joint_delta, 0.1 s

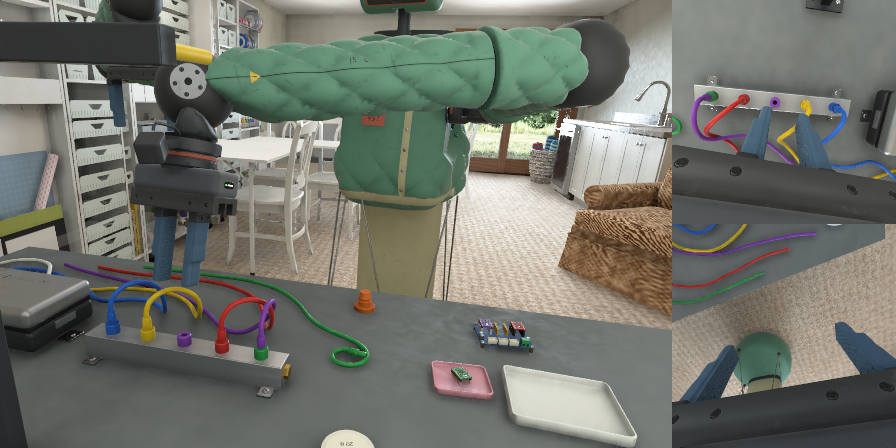R joints 104 66 -90 118 -79 98 -127, 651 -354 258, 0 0 -100, 0 -100 0, 110. L joints 95 15 -99 78 83 -77 65, 928 -74 115, 26 0 -97, 0 -100 0, 28. Torso joints 531. Camera 1301 242 316, -91 -30 -28, -33 94 4

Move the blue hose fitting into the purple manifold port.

R502500501501502502501500 L492456504460509525400500 T498
